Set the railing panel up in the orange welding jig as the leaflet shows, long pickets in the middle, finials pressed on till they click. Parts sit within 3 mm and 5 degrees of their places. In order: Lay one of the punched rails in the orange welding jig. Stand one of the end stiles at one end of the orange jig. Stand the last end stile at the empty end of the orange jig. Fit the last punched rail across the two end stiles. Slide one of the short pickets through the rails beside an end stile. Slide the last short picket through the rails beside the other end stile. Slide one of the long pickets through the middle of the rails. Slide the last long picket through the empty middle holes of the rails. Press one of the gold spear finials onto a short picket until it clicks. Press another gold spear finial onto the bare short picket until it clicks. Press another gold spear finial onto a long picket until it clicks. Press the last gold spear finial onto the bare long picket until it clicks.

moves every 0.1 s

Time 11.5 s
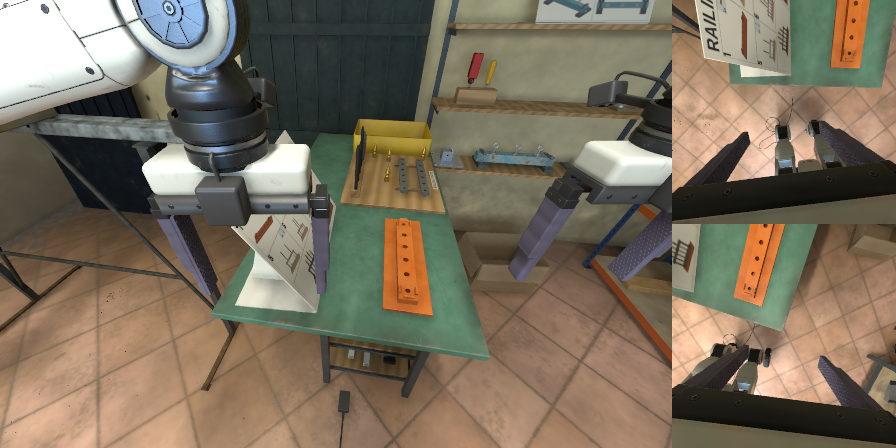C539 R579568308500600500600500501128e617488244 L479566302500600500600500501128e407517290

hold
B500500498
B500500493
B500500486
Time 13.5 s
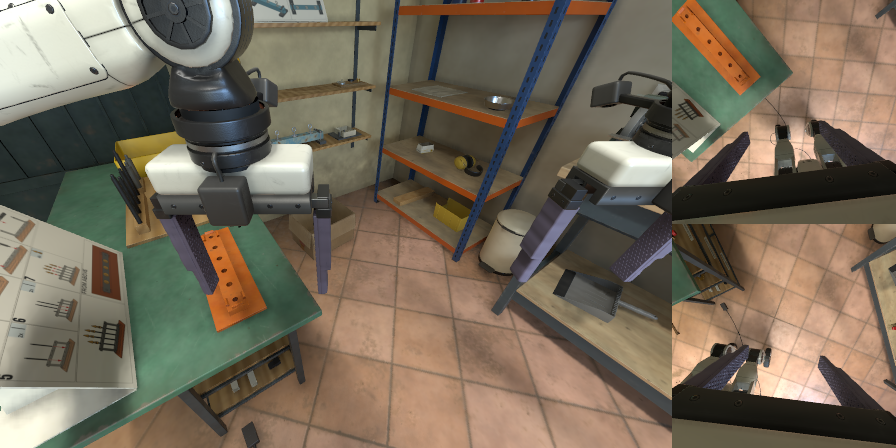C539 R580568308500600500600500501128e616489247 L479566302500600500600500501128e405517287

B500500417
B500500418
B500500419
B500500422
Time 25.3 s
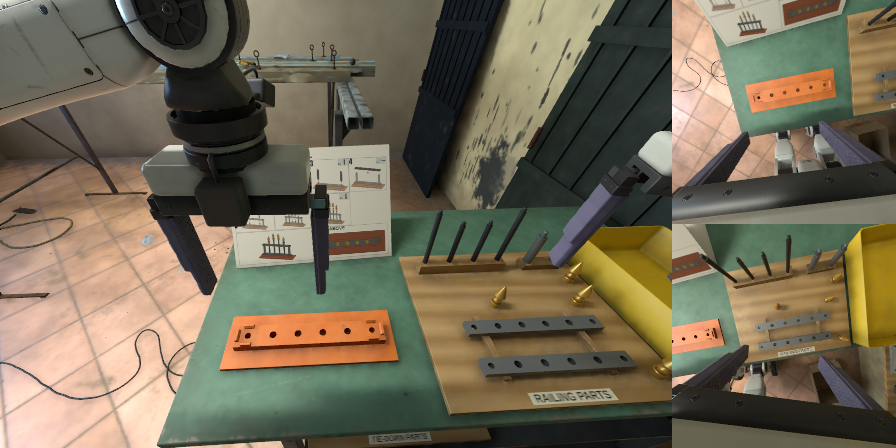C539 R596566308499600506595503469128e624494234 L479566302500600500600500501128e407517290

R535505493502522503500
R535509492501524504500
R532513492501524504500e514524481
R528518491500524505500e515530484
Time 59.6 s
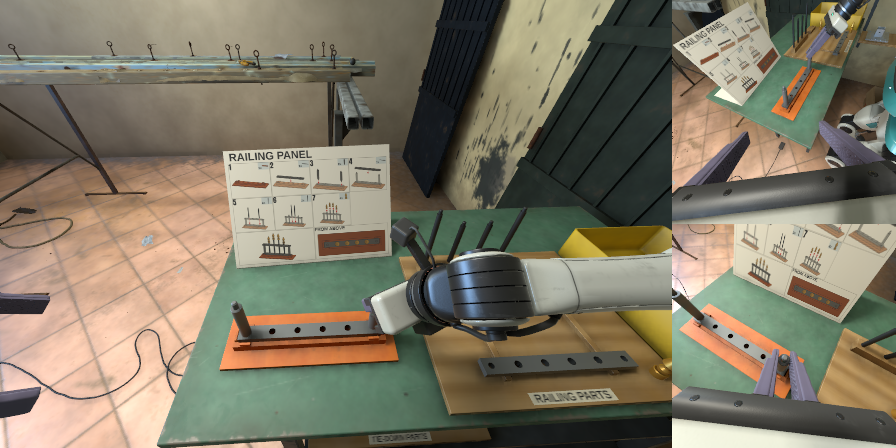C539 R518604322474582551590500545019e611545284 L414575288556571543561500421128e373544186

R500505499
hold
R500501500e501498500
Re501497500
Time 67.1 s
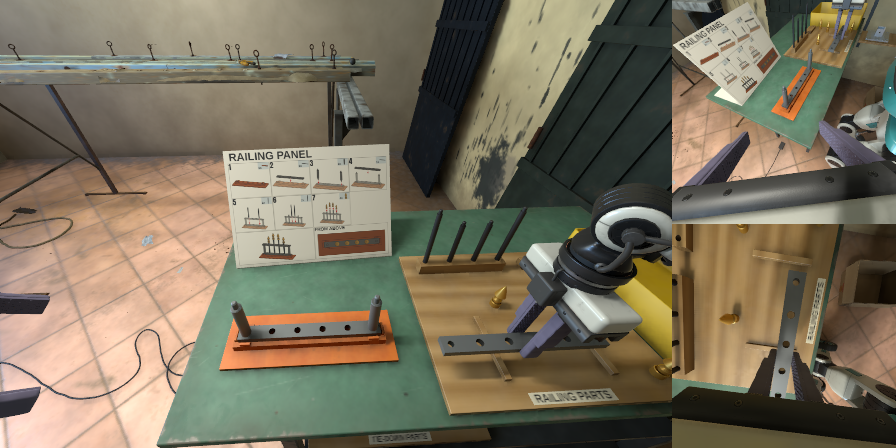C539 R577608305500600500505500400027e633540252 L414575288556571543561500421128e373544186

R449484501
R449484500
R449484500
R448484501
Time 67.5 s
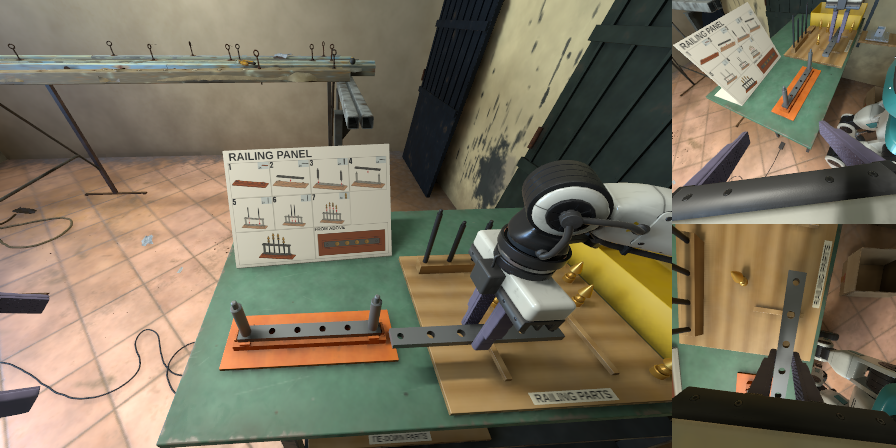C539 R555602305500600500505500400027e624539270 L414575288556571543561500421128e373544186

R448484501
R449484501
R449484501
R449484501e459489530
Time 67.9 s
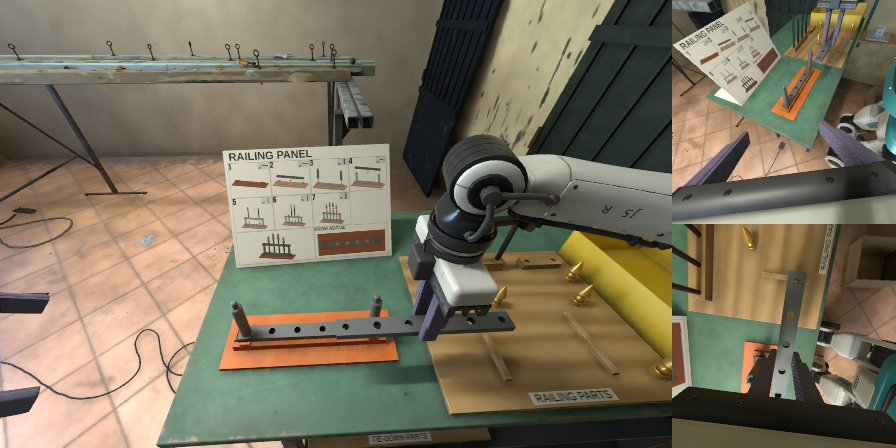C539 R533596306500600500505500400027e608537286 L414575288556571543561500421128e373544186

R449484501e455487527
R449484501e455488523
R449484502
R449486505
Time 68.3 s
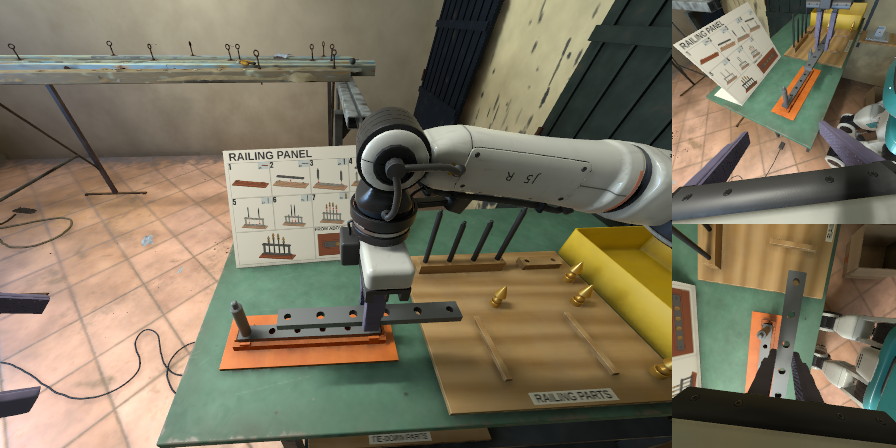C539 R511590307500600500505500400027e587532297 L414575288556571543561500421128e373544186

R451488512
R453492519
R459498524
R466503525
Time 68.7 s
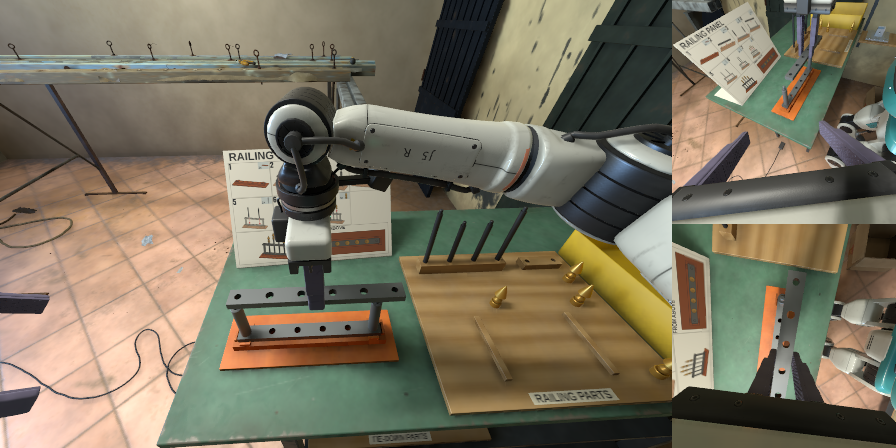C539 R491588315500600499505499400027e566530301 L414575288556571543561500421128e373544186

R480509517
R493513508
R500510502
hold
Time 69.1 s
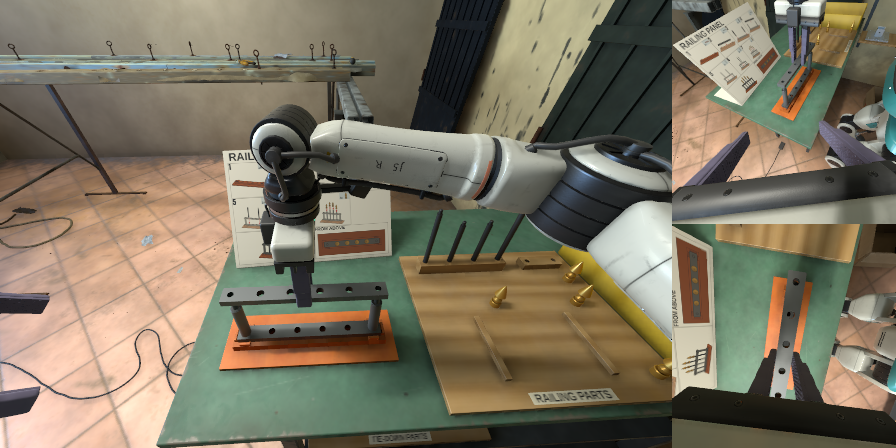C539 R488593318500600500505500400027e561532301 L414575288556571543561500421128e373544186

hold
hold
R501499500
R501502500
R500504499
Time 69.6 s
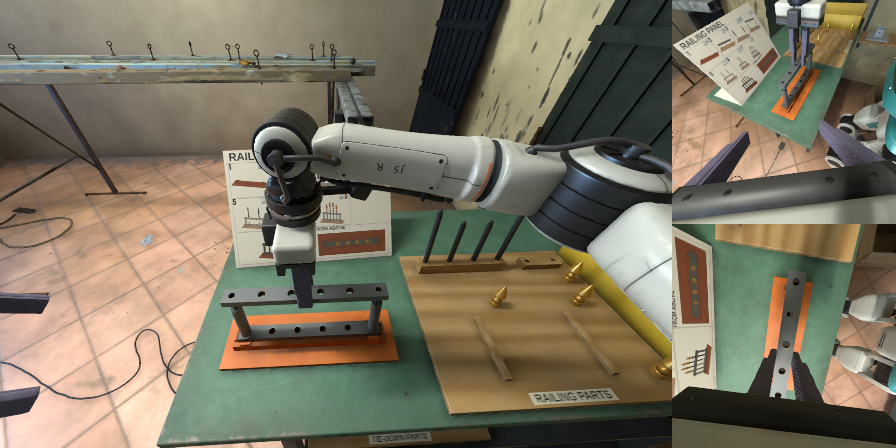C539 R488594318500600500505500400027e561533301 L414575288556571543561500421128e373544186

R500504499
R500504500
R500504500
R500504500
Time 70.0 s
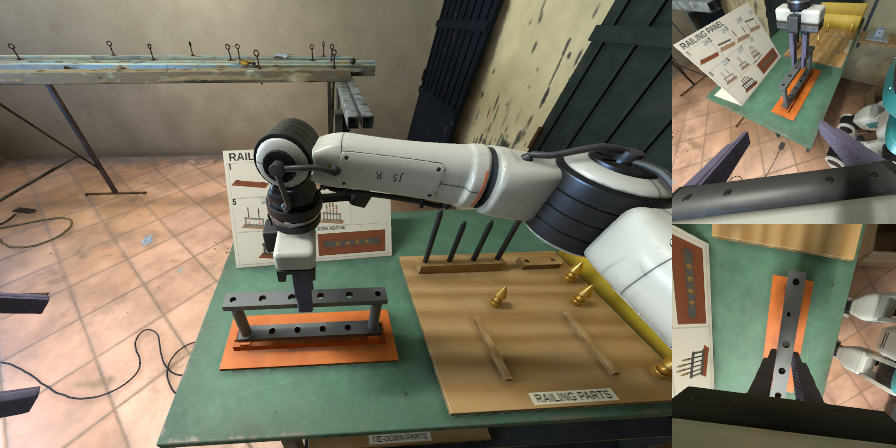C539 R488597318500600500505500400027e561534302 L414575288556571543561500421128e373544186

R500504500
R500504500
R500503500
R500501499
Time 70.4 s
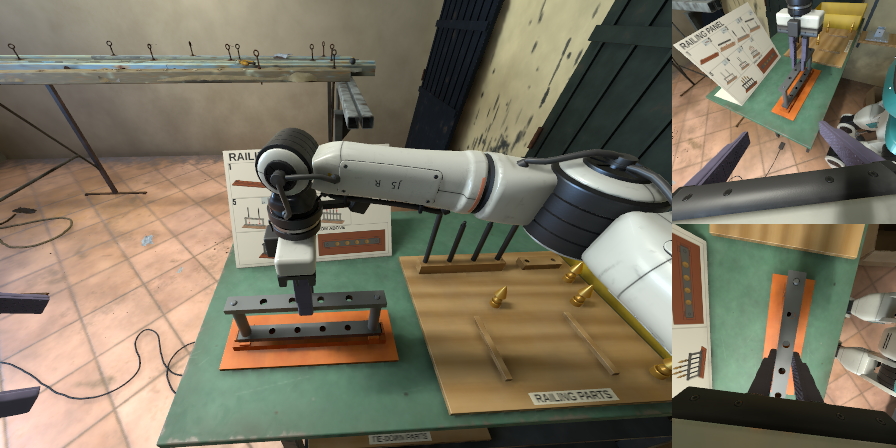C539 R488599318500600500505500400027e561535302 L414575288556571543561500421128e373544186

hold
hold
R500501500500500500516
hold
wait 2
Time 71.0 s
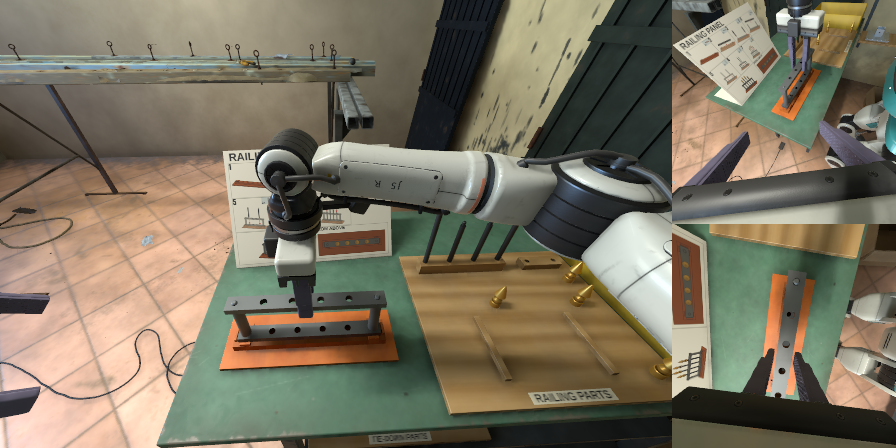C539 R488599318500600500505500400043e561535302 L414575288556571543561500421128e373544186

hold
hold
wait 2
R500491500
R502482501
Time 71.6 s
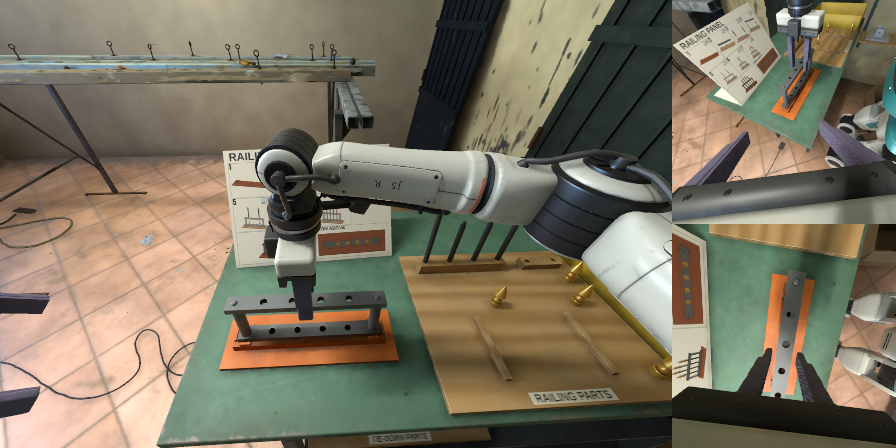C539 R488598318500600500505500400043e561535302 L414575288556571543561500421128e373544186

R509477505501496498500
R518478509503491497500
R526481513504486496500
R531484515505484496488
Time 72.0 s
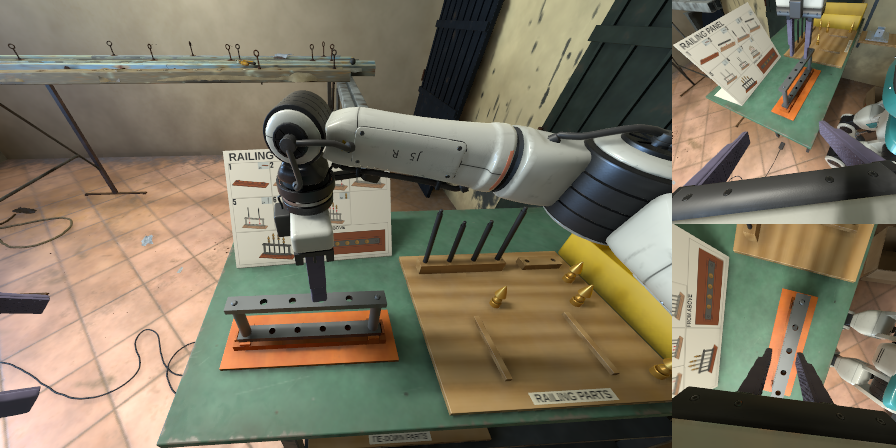C539 R495589322503600504517504402043e565529301 L414575288556571543561500421128e373544186

R532486515506483495500
R532487514506483495500
R532488513505484495500
R532489512505484495500
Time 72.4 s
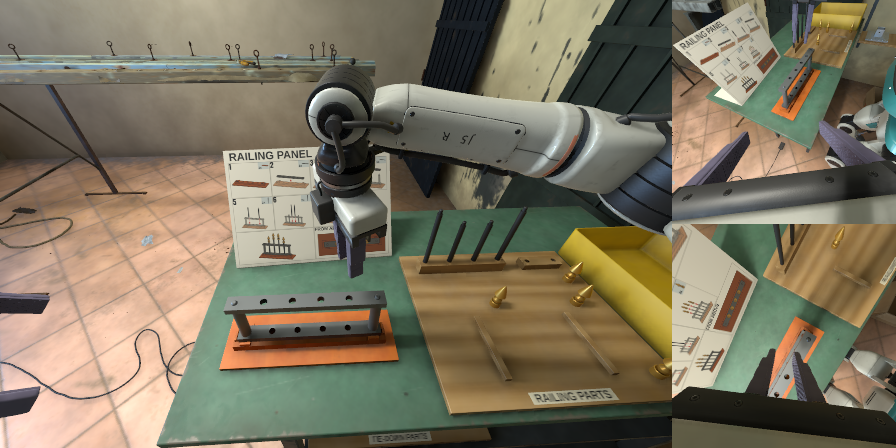C539 R509583328507599514542510410031e576525299 L414575288556571543561500421128e373544186

R532489512505483495500
R532489511505483495500
R532489511506484495500
R531489511506484495500
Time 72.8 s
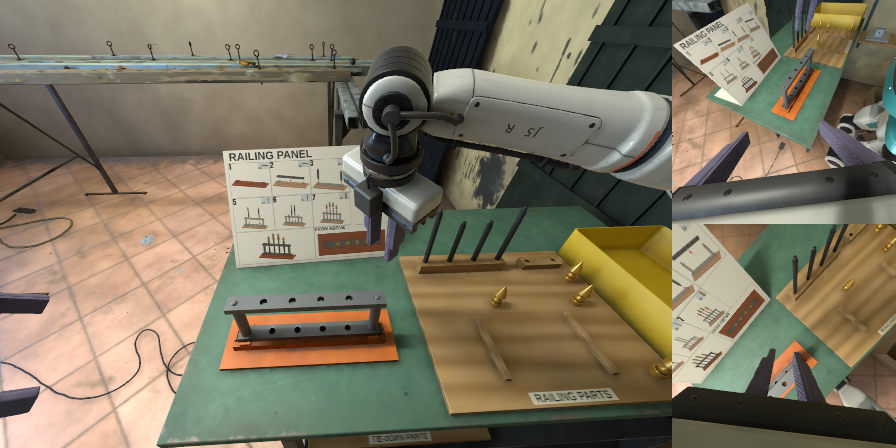C539 R523578333509596525564513424031e588523295 L414575288556571543561500421128e373544186

R531489512505483495500
R531489512505483495500
R531489512505484495500
R531489511506484495500
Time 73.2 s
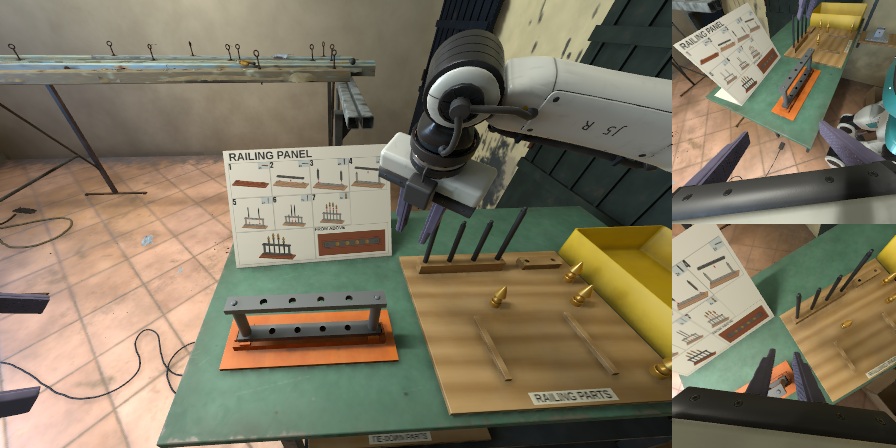C539 R536573338508593535582514444031e600523289 L414575288556571543561500421128e373544186

R530490512506484495500
R529492512505483495500
R528495513505483495500
R526497514506484495500
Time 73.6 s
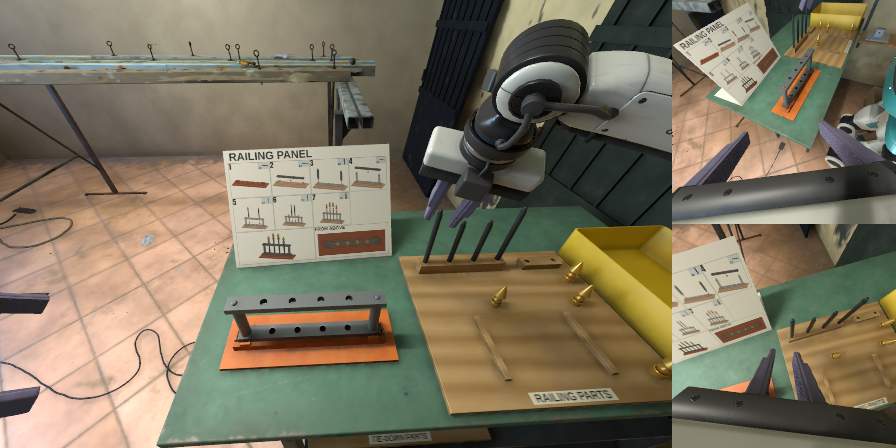C539 R549570343505589544594511468031e612524281 L414575288556571543561500421128e373544186

R525501514506484495500
R526505516505483495500
R529512522505484496500e520510479
R532520527505485496500
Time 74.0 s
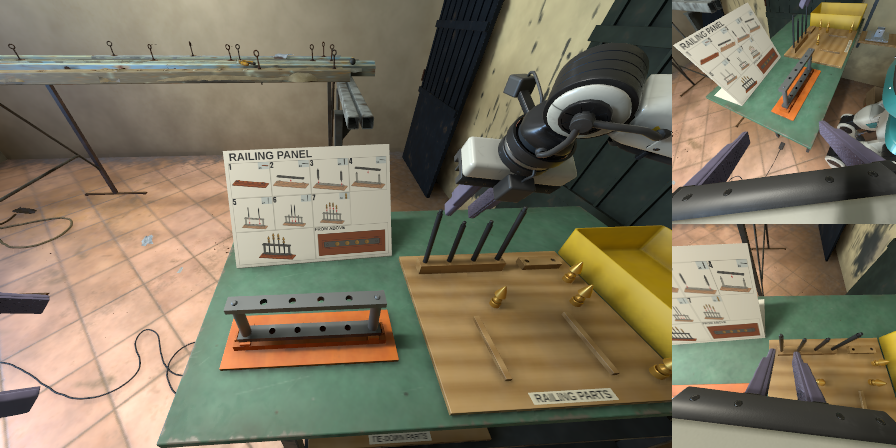C539 R561572351499585552600506493031e621528272 L414575288556571543561500421128e373544186

R530526528505486496500
R524529526504488496500
R516524521503491497500
R510517514503494498500
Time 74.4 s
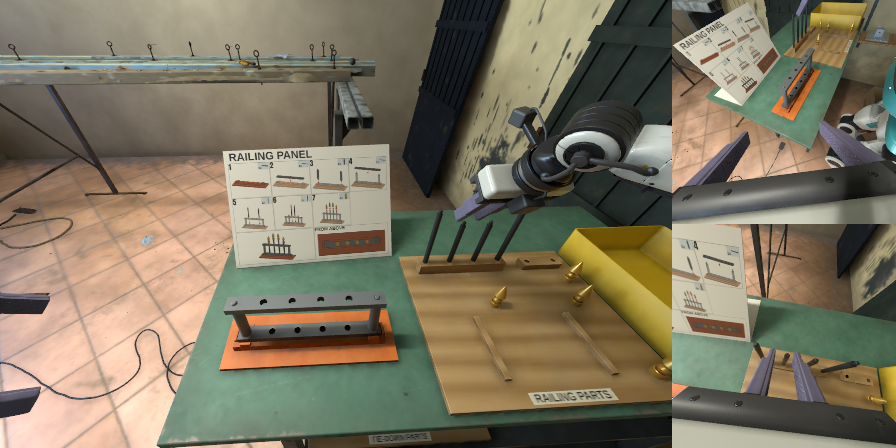C539 R571583362493583556599501511031e625534268 L414575288556571543561500421128e373544186

R505508507
R502502502
hold
hold
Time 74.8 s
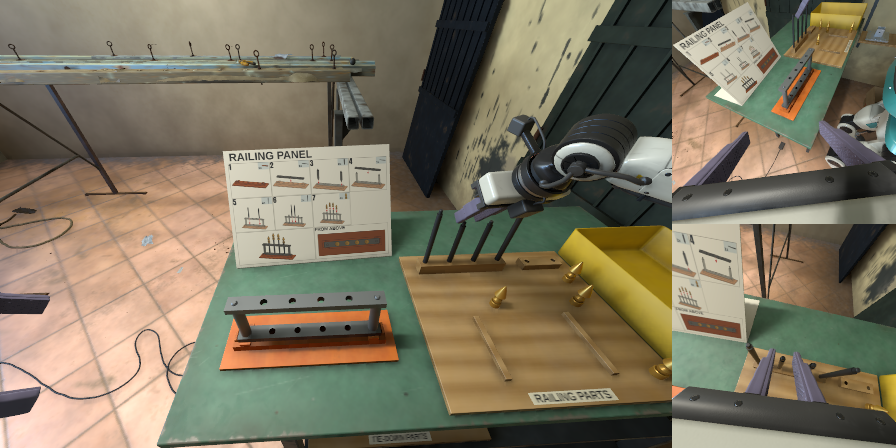C539 R573586364493582557599500513031e626535267 L414575288556571543561500421128e373544186

R499508503
R499515506
R499519507
R499517506
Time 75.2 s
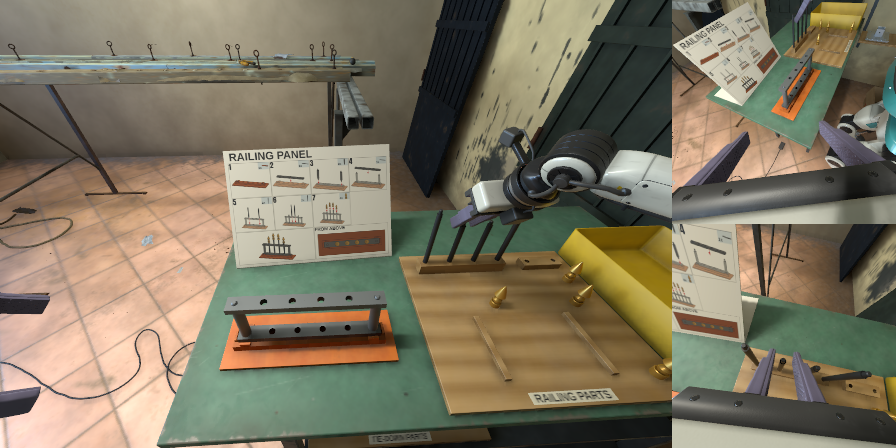C539 R572592366493582557599500513031e625537269 L414575288556571543561500421128e373544186

R499511503
hold
hold
R500500500500500500468
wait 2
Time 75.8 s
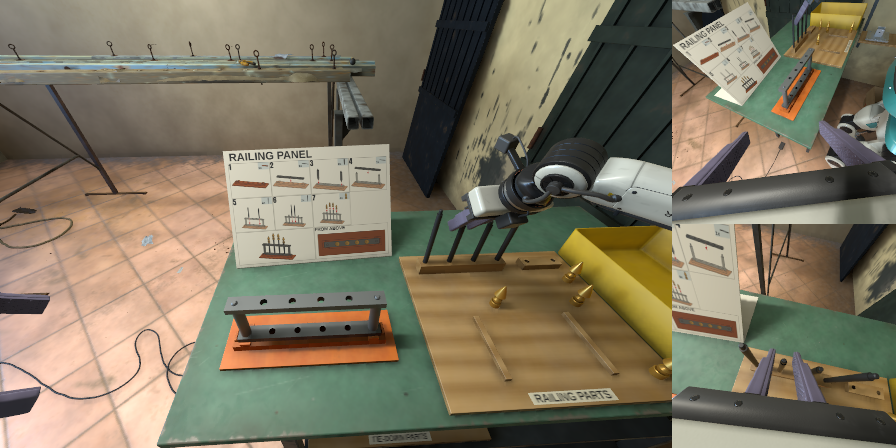C539 R572594366493582557599500513031e624538269 L414575288556571543561500421128e373544186

hold
hold
hold
hold
hold
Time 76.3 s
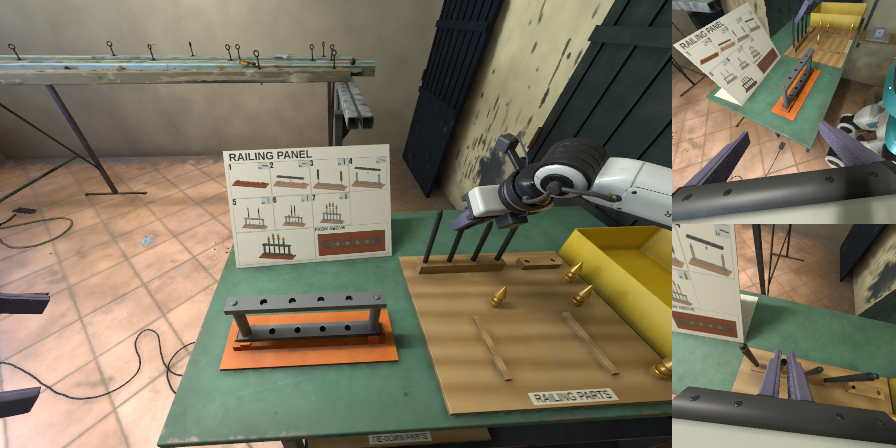C539 R572594366493582557599500513011e624538269 L414575288556571543561500421128e373544186

R500490500
R500480500
R499472498
R496470494500499500500
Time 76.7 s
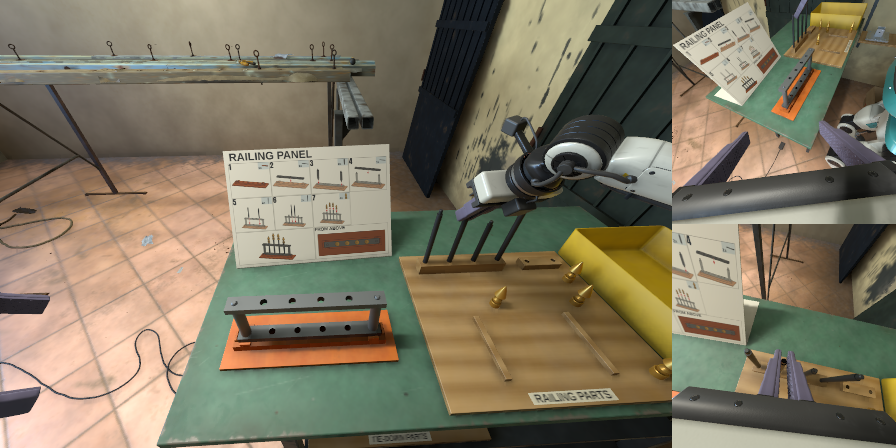C539 R572585366492582557599500513011e624536269 L414575288556571543561500421128e373544186

R487475482500496500500
R477481470500494500500
R469483463500493500500e505492492
R463484463500491500500e501490497
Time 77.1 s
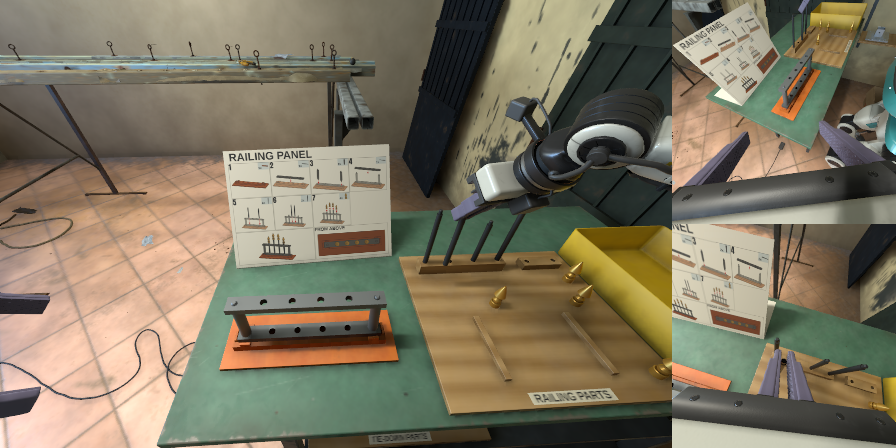C539 R561576353488582557597499522011e626533266 L414575288556571543561500421128e373544186

R456485469500489500500e496491505
R451486475499488501500e489492514
R448487480499487501500e483491520
R446486484500487500500e480489523
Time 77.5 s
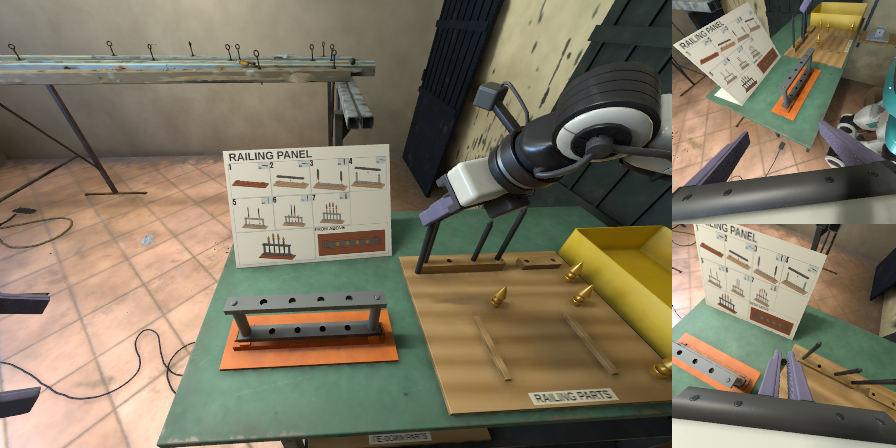C539 R540570342477582553592500540011e622529271 L414575288556571543561500421128e373544186

R446486485500487500500
R447486485500487500500
R447486485500487501500
R447486484500487501500
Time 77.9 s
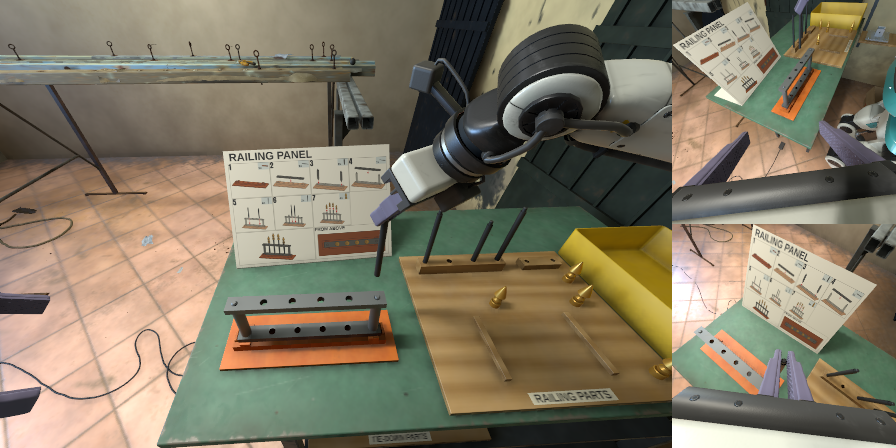C539 R517564336468582547583500556011e611524282 L414575288556571543561500421128e373544186

R447486484500487501500
R447486485501487500500e467487519
R447486485501487500500e465487517
R447486484500487501500e463488515
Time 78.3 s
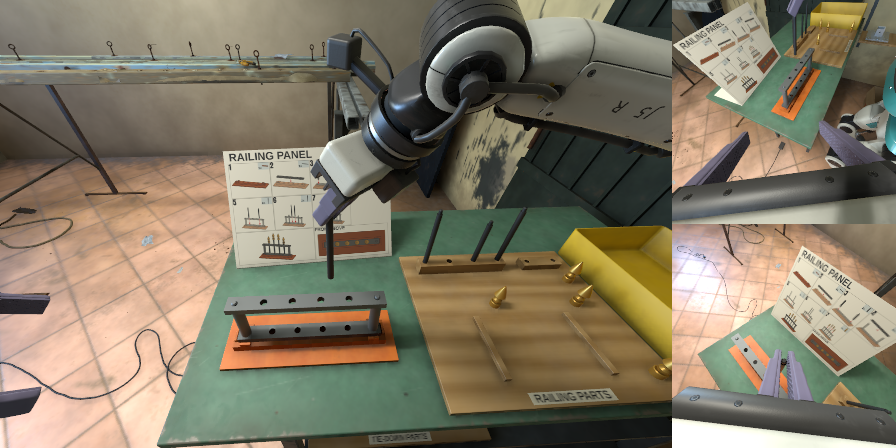C539 R493559329459582540570500571011e596519291 L414575288556571543561500421128e373544186

R447488483500487501500
R448491482500487501500
R451496480500488500500
R458502481501489500500
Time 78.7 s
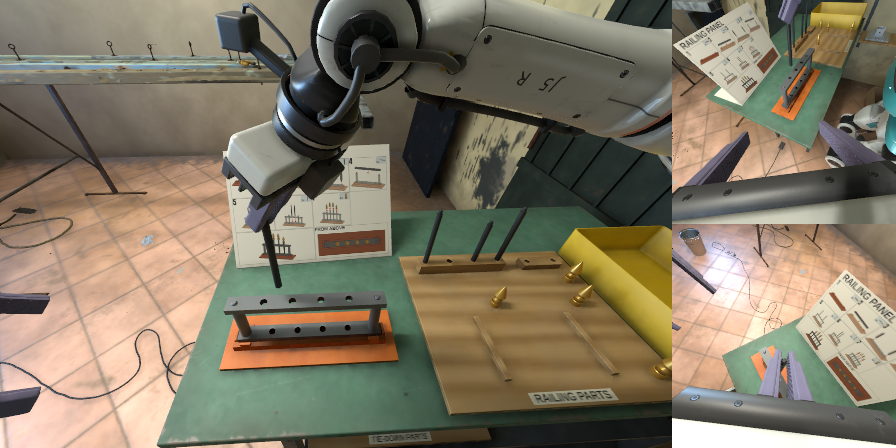C539 R471556321453582532555500583011e579516296 L414575288556571543561500421128e373544186

R474510487501493501500
R490515495
R499511499
hold
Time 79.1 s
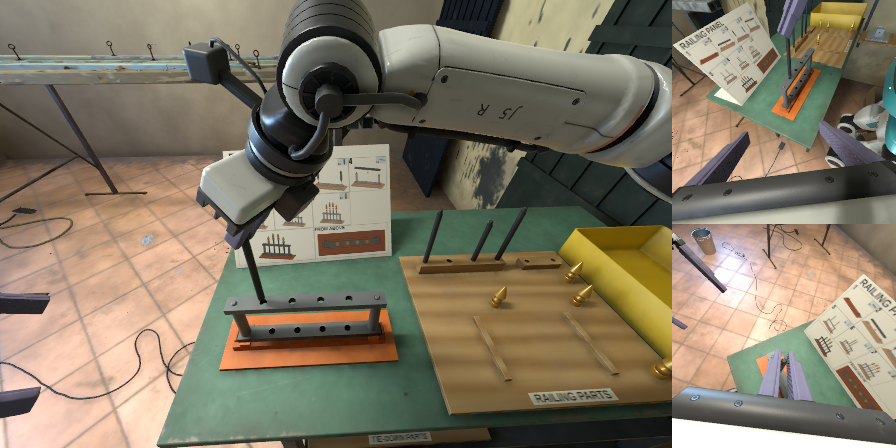C539 R467560319451582530552500586011e574518298 L414575288556571543561500421128e373544186

hold
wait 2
R500502500
R500505499
R501507499
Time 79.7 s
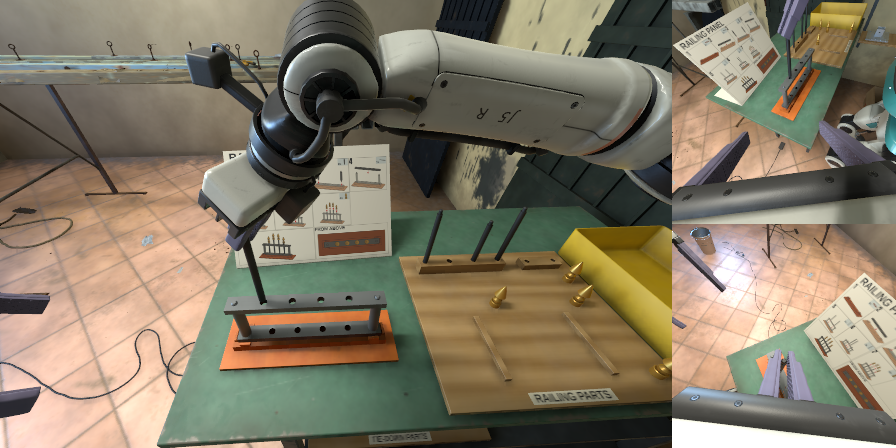C539 R467561318451582530552500585011e574519298 L414575288556571543561500421128e373544186

R501509500
R500513500
R500517500
R500522500
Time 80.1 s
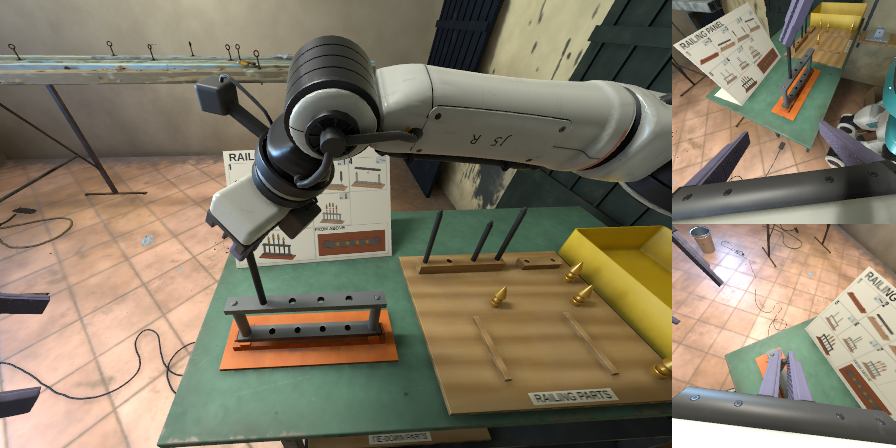C539 R467567319451582530552500585011e575521299 L414575288556571543561500421128e373544186

R500527500
R500529500
R500529500
R500526499
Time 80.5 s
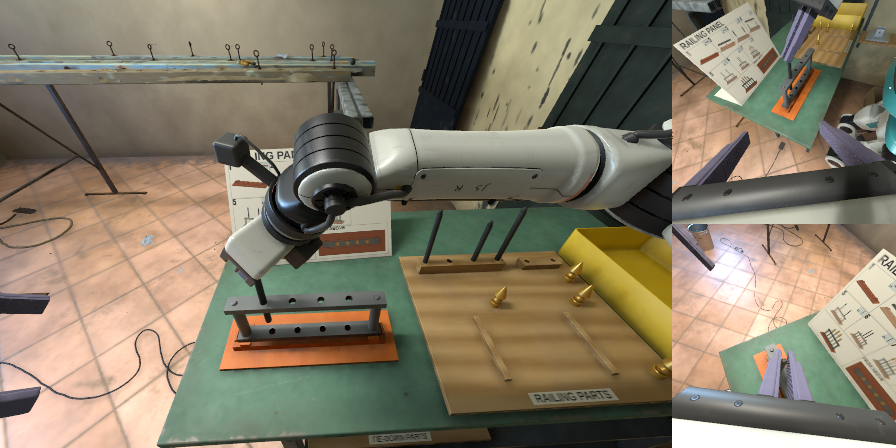C539 R467579319451582530552500585011e575528300 L414575288556571543561500421128e373544186

R500523499
R500517500
R500512500
R501509499
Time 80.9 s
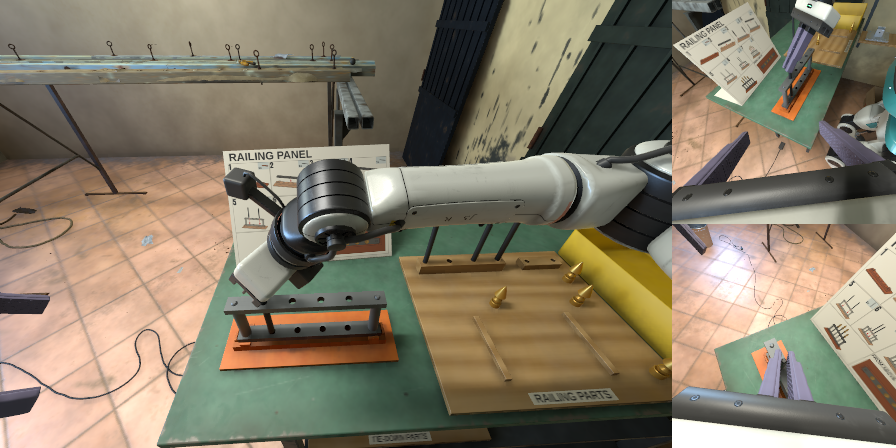C539 R467587319451582530552500585011e575532300 L414575288556571543561500421128e373544186

R501509499
R500510500
R500510500
R500509500
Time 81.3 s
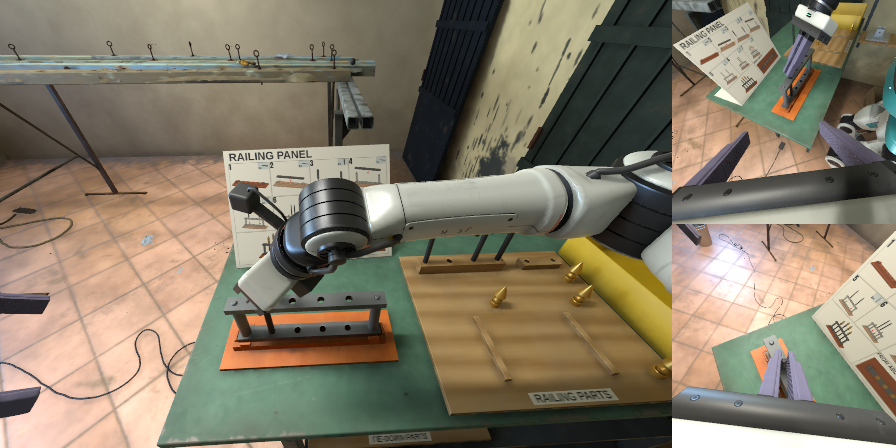C539 R467592319451582530552500585011e575534300 L414575288556571543561500421128e373544186

R500508499
R500505499
R500502499
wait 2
R500501500500500500517
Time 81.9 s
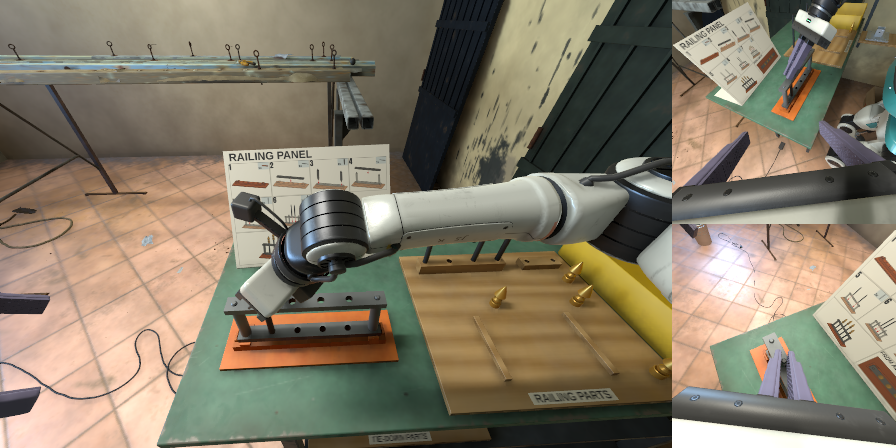C539 R467594318451582530552500585011e575536300 L414575288556571543561500421128e373544186

hold
hold
hold
hold
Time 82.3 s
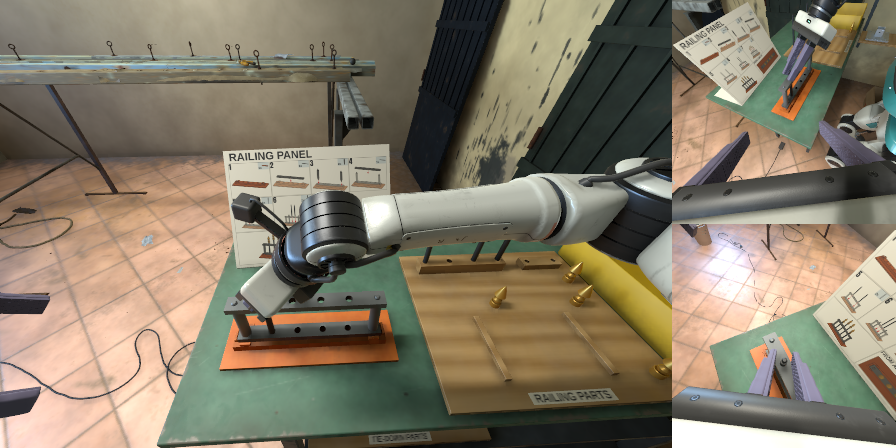C539 R467594318451582530552500585028e575536300 L414575288556571543561500421128e373544186

R500499500
hold
hold
hold
R503491499
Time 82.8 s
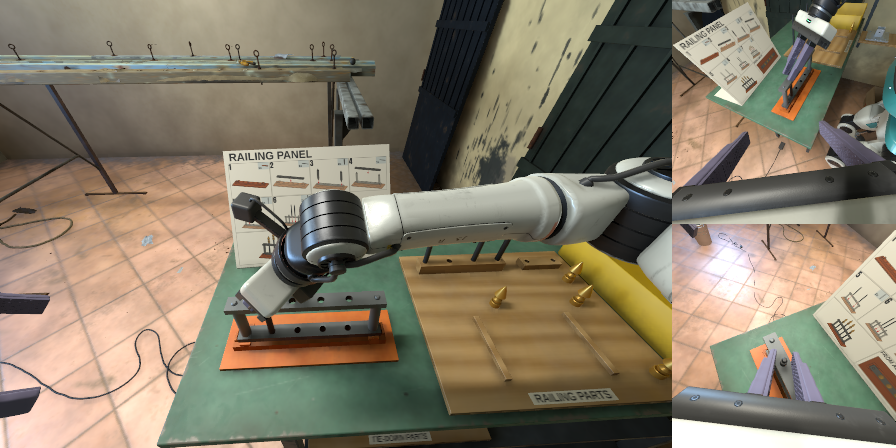C539 R467594318451582530552500585028e575536300 L414575288556571543561500421128e373544186

R507482498
R516476499500502500500
R526475504499505500504
R537480511499508500500
